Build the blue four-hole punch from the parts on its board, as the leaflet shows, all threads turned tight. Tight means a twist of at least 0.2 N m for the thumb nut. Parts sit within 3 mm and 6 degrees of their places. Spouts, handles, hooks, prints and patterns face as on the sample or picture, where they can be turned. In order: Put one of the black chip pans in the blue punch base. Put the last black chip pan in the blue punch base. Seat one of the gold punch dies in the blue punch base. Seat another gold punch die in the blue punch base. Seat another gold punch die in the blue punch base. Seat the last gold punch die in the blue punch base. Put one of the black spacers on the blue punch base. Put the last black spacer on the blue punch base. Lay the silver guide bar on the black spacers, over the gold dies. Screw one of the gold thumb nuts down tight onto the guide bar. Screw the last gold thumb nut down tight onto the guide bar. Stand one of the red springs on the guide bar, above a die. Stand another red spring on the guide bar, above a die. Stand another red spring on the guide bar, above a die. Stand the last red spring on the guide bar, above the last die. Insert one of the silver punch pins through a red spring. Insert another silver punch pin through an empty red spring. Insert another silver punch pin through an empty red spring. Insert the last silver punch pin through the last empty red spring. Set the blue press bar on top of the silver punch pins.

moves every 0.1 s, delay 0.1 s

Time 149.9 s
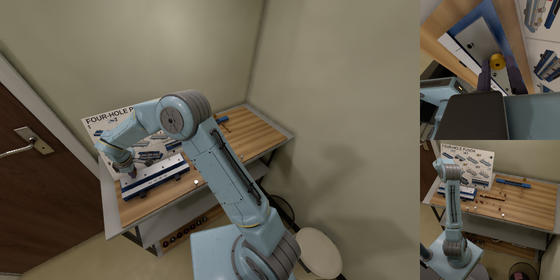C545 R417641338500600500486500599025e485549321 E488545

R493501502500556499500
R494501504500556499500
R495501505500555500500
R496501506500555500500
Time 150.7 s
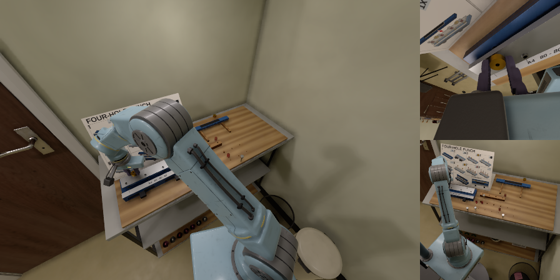C545 R414641341500600499600500502025e475549309 E488545

R503501507501556499500
R504501506501556499500
R505501505500555499500
R506501504500556499500
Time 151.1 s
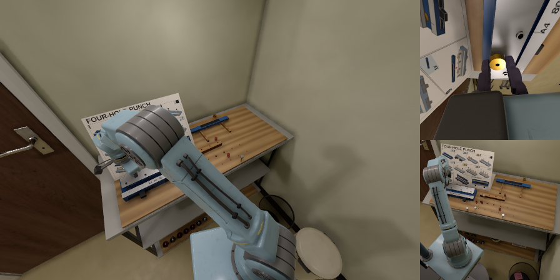C545 R415641343499600500560500420025e471549301 E488545

R507501503500556499500
R507501501500555499500
R507501500500554499500e493502486
R505501499500537499500
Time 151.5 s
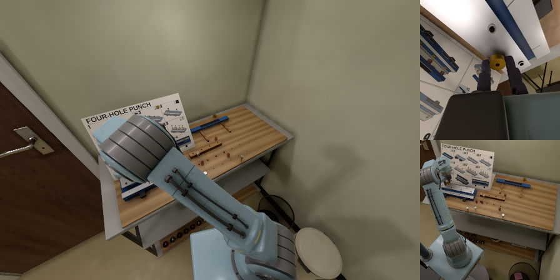C545 R417640344499600500480500402025e468550295 E488545

R503501499500515499500
hold
R501501500
R501501500500499499510
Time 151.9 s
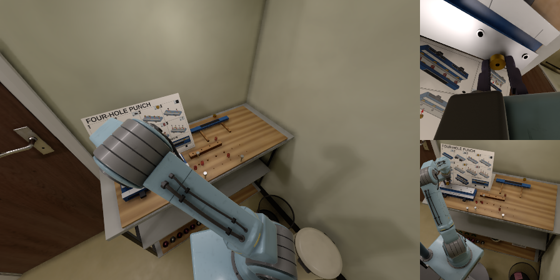C545 R417640344499600500467500406025e467550293 E488545

R501501501500499499508
R501501503500498499500
R498500503500481499500
R495500501499459500500
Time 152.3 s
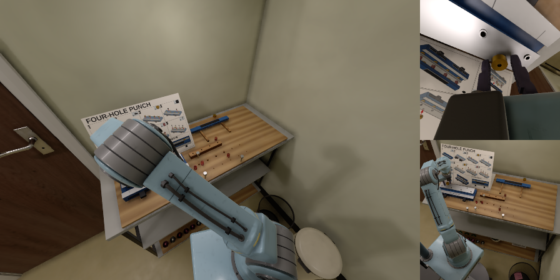C545 R418641345500600500472500404033e467550294 E488545

R493500500499447500500
R493500499500445500500
R493500497500445500500
R494500496499445500500
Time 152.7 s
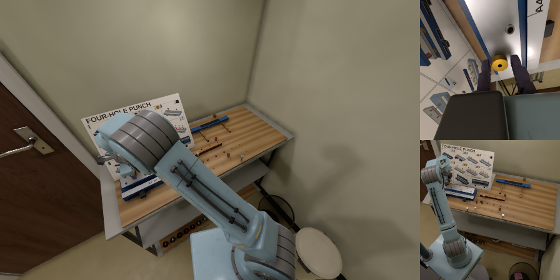C545 R415641344500600500548500412033e470550300 E488545

R495500494499444500500
R497500493500445501500
R499500493500445501500
R500500493500444500500
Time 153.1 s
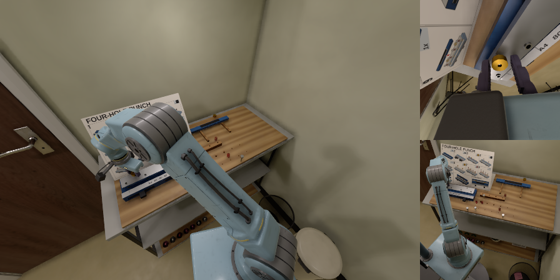C545 R413641341500600500599500488033e474549307 E488545

R500500493500444500500
R502500493500445500500
R504500494500445500500
R505500495500445500500
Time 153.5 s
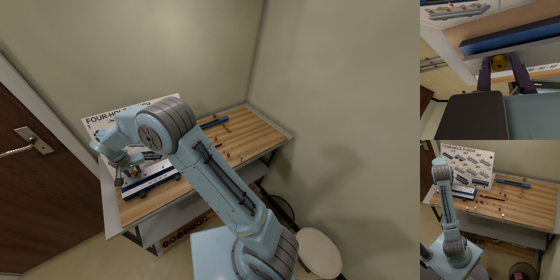C545 R414641339500600500581500559033e477549311 E488545

R506499496500445500500
R507500497499444500500
R508500499499445501500
R508500501500445501500
